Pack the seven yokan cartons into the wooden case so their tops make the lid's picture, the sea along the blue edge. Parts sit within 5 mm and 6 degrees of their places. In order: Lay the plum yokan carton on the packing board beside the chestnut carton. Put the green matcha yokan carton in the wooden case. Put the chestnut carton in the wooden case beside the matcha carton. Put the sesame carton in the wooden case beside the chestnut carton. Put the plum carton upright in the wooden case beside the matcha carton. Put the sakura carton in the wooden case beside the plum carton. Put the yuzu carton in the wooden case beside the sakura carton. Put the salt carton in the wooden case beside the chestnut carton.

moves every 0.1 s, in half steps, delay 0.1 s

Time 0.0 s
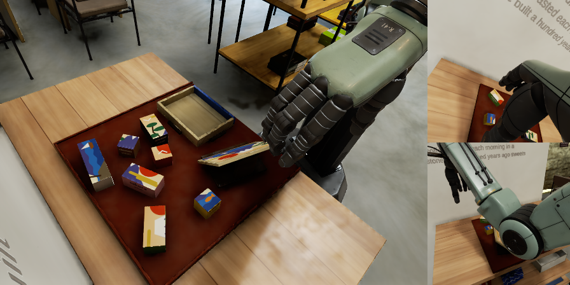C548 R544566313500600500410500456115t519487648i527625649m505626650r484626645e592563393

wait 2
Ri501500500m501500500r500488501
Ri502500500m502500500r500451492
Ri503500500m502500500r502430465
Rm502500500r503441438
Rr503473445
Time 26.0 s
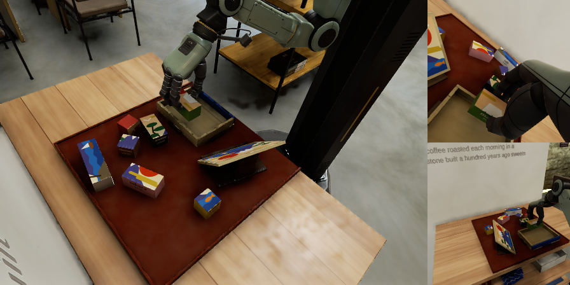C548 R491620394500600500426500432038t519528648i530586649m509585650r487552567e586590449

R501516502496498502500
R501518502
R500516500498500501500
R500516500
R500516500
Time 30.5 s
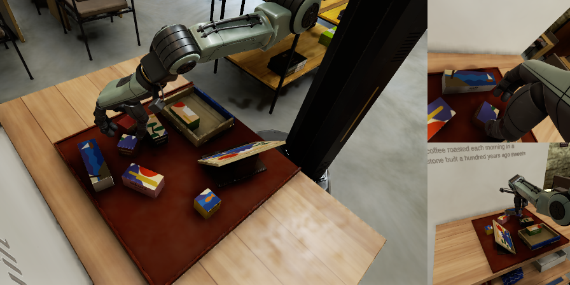C548 R457624364500600500401500516049t519522649i531590650m508591650r487549580e553564419

R500498500e499466498
Re499472498
Re499478498
R500498500
hold
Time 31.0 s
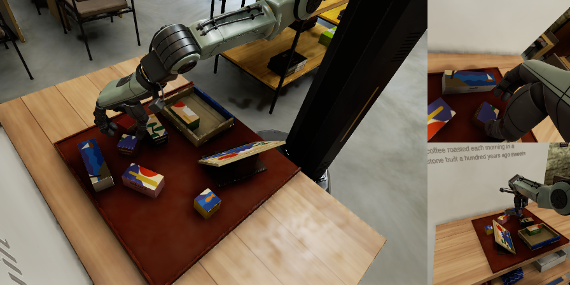C548 R457624364500600500401500516049t519522649i531590650m508591650r487549580e553556419

hold
hold
R501514502500502500500
R501530502
R500532500500500500500
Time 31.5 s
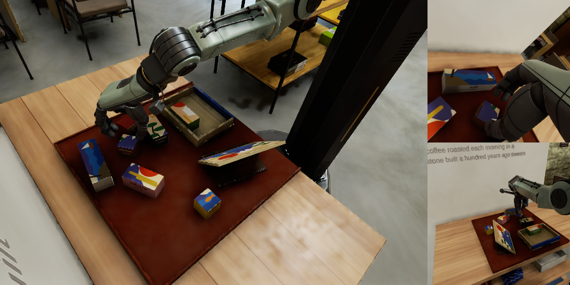C548 R457626364500600500401500517049t519522649i531590650m508591650r487549580e553555418

R500530500
R500526500
R500522500
R500512500
hold
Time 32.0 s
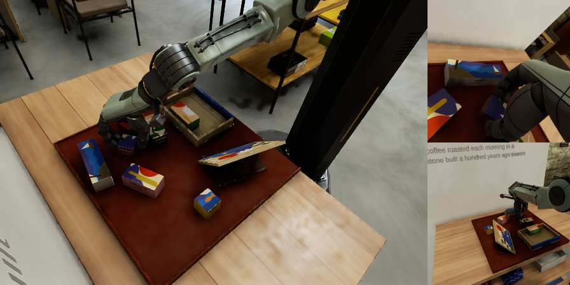C548 R457634364500600500401500517049t519522649i531590650m508591650r487549580e551554417

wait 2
Rt500503500i500497500m500497500
Rt500505500i500496500m500495500
Ri500496500m500495500
Rt500504500i500496500m500495500
Rt500498500i500496500m500499500
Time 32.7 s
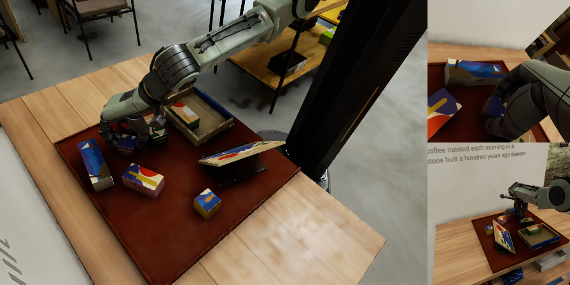C548 R457634364500600500401500517041t519526649i531586650m508586650r487549580e551554417

Rt500501500i500501500
Rt500506499i500499500m500498499r500500499
Rt501511498i500498499m500496498r500500496
R500486500i499496499
R500460500500498500500t501510498i499495499m499494499r500500496
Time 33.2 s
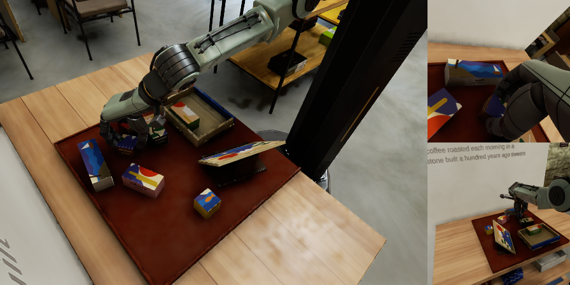C548 R457634364500600500401500517039t520527648i531585650m508585649r487549577e551554417

R504442505500490500500r500500497
R515438513500476500500r500500497
R526456521500462500500r500500497
R532478524500452500500r500501497
R535494525500448500500
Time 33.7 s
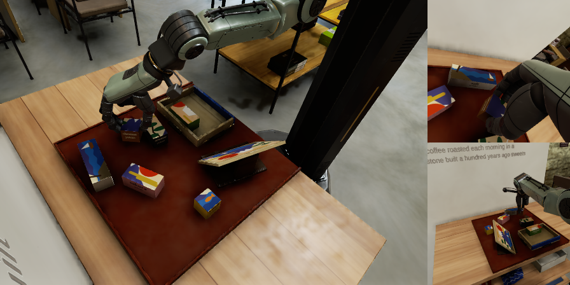C548 R462620368500600500401500489038t520527648i530585650m508585650r487549572e561561428

R534500524500446500500r500501497
R534500524500446500500
R535500525499446498500
R535502525499448498500t500509498r500501498
R533500526500448500500
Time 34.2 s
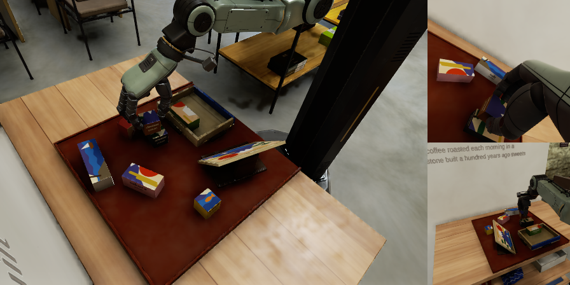C548 R471620374500600500416499445038t520527648i530585650m508585650r487550569e568565437

R533502526500446500500
R535500525499446498500
R537502526501444497500
R538500528501440497500
R539500530501436497500
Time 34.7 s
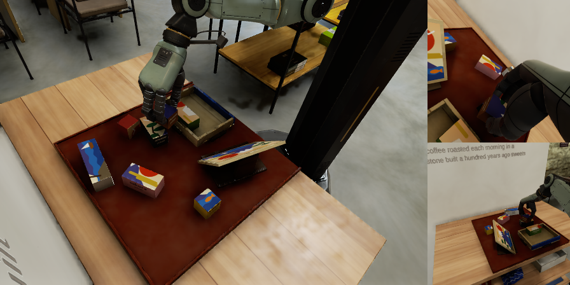C548 R481620381499600500456499410038t520527648i530585650m508584650r487551567e570567443

R543500533502430499500
R548502534502426499500
R552502537501420497500
R552500539501418497500t499509498r500501500
R550500538503422496500
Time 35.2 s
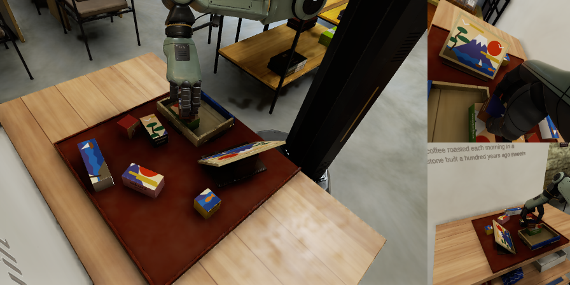C548 R496620391498600499533499406038t519527648i530585650m508584650r487551567e564565444

R543502533503432496500
R531502523503452496500
R520504514503470496500
hold
hold
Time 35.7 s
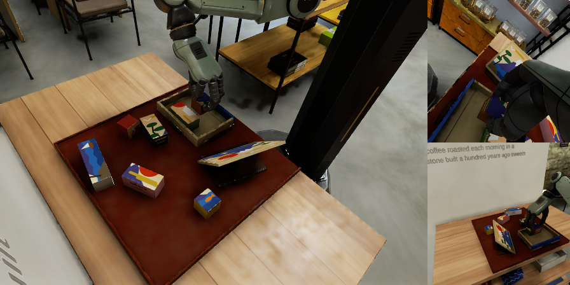C548 R503621397499600499567500426038t519527648i530585650m508584650r487552567e561564442

R500498500502500499500
hold
R500502500
R501510502
R501518502498500501500
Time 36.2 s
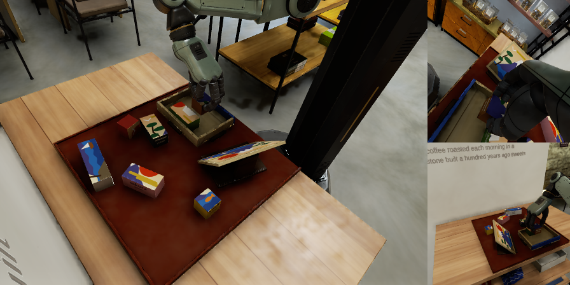C548 R503622397500600500567500426038t519527648i530585650m508584650r487552567e561564442

R499520503
R498518501
R499516498
R500516500
R500518500
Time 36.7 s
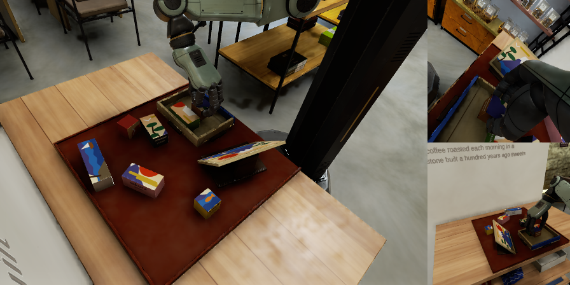C548 R503627397500600499567499426038t519527648i530585650m508584650r487552567e561564442

R499522498
R499522498
R500518500
R500510500
hold
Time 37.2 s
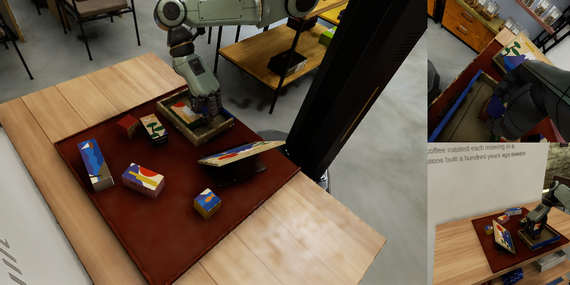C548 R503632397500600499567499426038t519527648i530585650m508584650r487552567e560564442

hold
R500500500t501508499
Rt500504500i500498500m500498500
Rt500499500i500501500m500501500
R500494500
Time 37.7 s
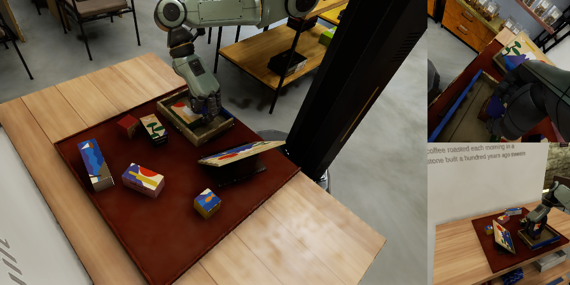C548 R503633397500600499567499426039t519526648i530585650m508585650r487552567e560564442

R500476500i500501500m500501500
R500458500500502500500t500499500i500501500m500501500
R495460498500514500500t500498500i500502500m500502500
R491472495500530500500t500494500i500506500m500507500r500498505
R484486490499550498500t501491500i500509500m500510499r500499506
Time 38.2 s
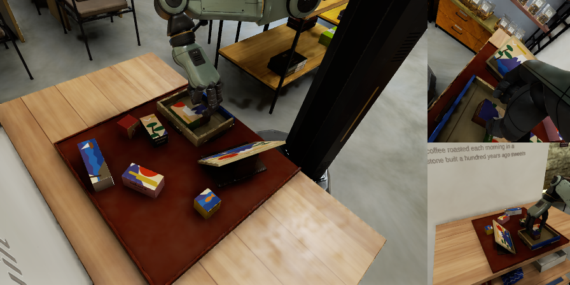C548 R502625396499600499561500421044t518524648i530587650m508587650r487552567e561564443

R479498488499564498500t501489500i500511500m500511499r500499506
R474502488500574500500t501489500i500512500m500511500r500499506
R473500486501580502500t500489500i500512500m500511500r500499505
R475500485501580502500t500489500i500511500m500511500r500498505
R475500485498578501500t500490500i500509500m500509500r500499503
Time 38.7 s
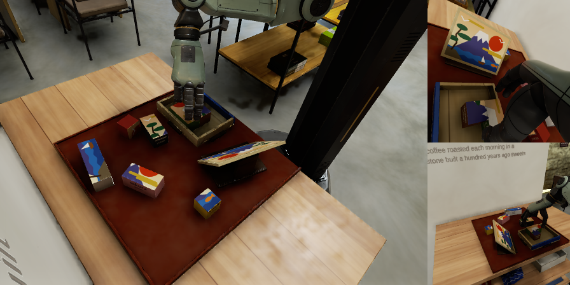C548 R496624393500600500499500400078t519508648i530605650m508605650r487549577e572567447

R475500485499572503500
R478500486499566503500
R480500487499562503500
R481502489501556502500
R482500491501554502500
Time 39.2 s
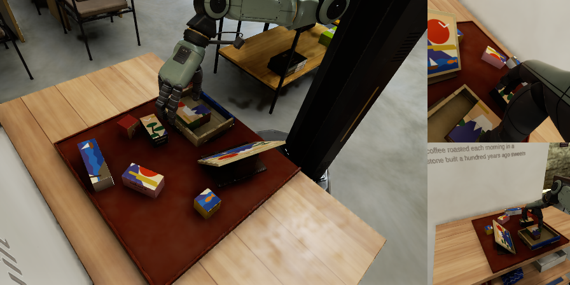C548 R489624389500600500434500425093t519500648i530612650m508612650r487548580e584569449

R482500491501552502500
R482500491501550502500
R482500491500550500500
R483500488500552500500
R483500488501552502500
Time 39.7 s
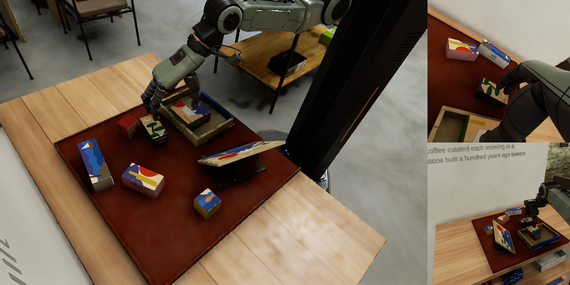C548 R484624387500600500406500466093t519500648i530612650m508612650r487548580e584569447

R482500491501552502500
R482500491500552500500
R481502489500556500500
R479500488500560500500
R478498486500564500500
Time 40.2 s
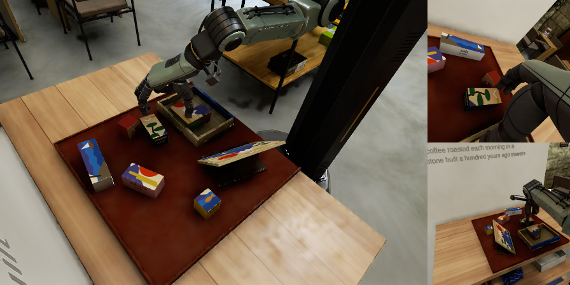C548 R479624384500600500401500513093t519500648i530612650m508612650r487548580e578568440

R478500486500568500500
R476500487500572500500
R476498487500570500500
R478498486502564499500
R484502490501546497500
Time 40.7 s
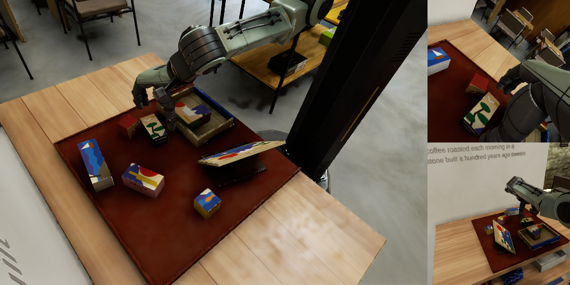C548 R473624381499600500430500571093t519500648i530612650m508612650r487548580e562560423

R491502495499528498500
R497502499500512500500
hold
R500498500500500500500
hold
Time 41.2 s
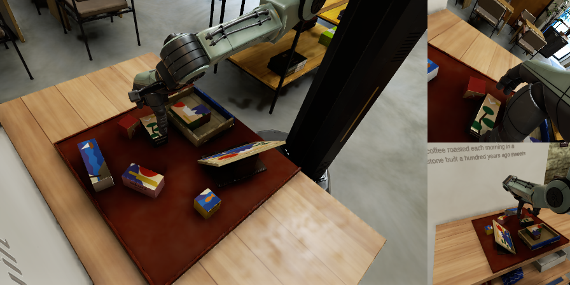C548 R471624380500600500444500583093t519500648i530612650m508612650r487548580e554554415

hold
hold
Re501516502
Re502528504
Re502530504
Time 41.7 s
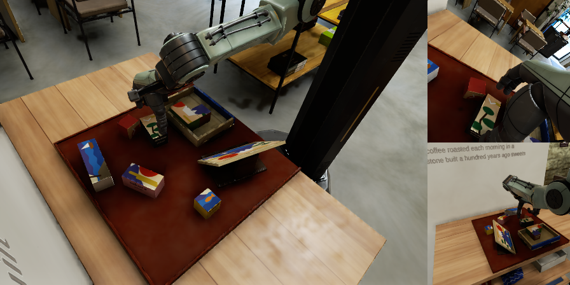C548 R471624380500600500444500583093t519500648i530612650m508612650r487548580e554555415

Re501524502
R500502500
hold
R500500500
hold
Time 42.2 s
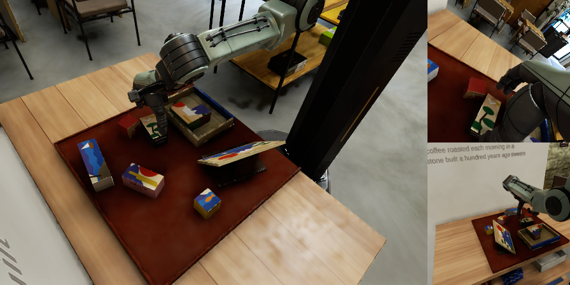C548 R471624380500600500444500583093t519500648i530612650m508612650r487548580e554560416

hold
R498520501
R498540501
R500540500
R500532500
R500520500
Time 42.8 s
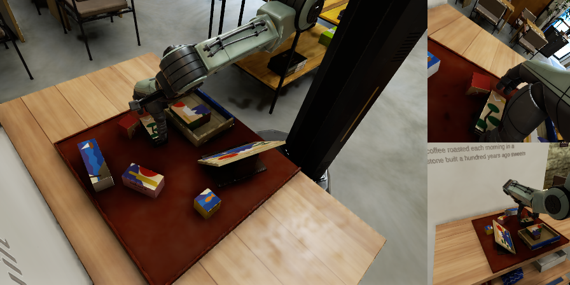C548 R471632380500600500444500583093t519500648i530612650m508612650r487548580e553559415

hold
hold
hold
Rt500504500i500498500m500498500
Rt500507500i500495500m500495500
Rt500507500i500495500
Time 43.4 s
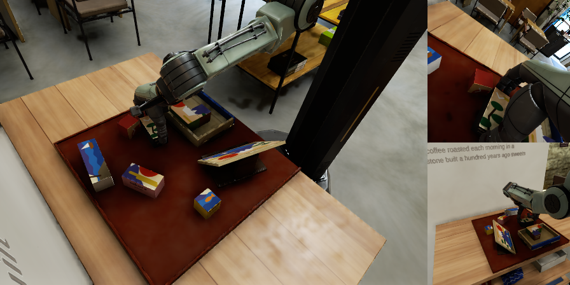C548 R471633380500600500444500583090t519501648i530611650m508611650r487548580e553559415

Rt500502500i500495500m500495500
Ri500495500m501500500
Rt500505501i500498500m500499500
Rt500511501i500498501m500497500r500500497
Rt501514501i500496501m500495500r500500496
R501496502
R501474502t501511500i500494500r500500497
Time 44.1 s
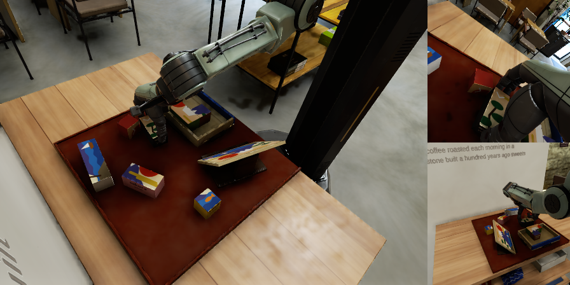C548 R471633380500600500444500583082t519506649i531608650m508608650r487548577e553559415

R502450499500498500500t500510500r500500497
R509440500500486500500r500500497
R521442503500470500500r500501497
R535462507500452500500r500501497
R544484508500438500500
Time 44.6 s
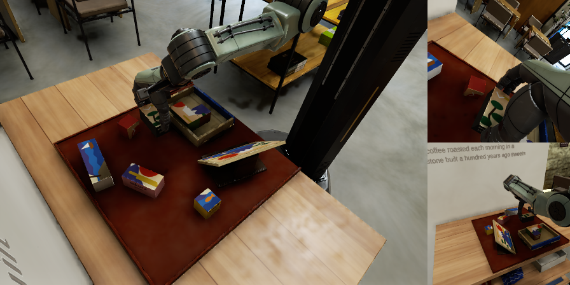C548 R473621380500600500435500576081t520506649i531607650m508607650r487549572e559564419

R553498508500428500500r500501497
R557500508500422500500
R555500508500424500500
R553500508500426500500r500502498
R550500507500430500500
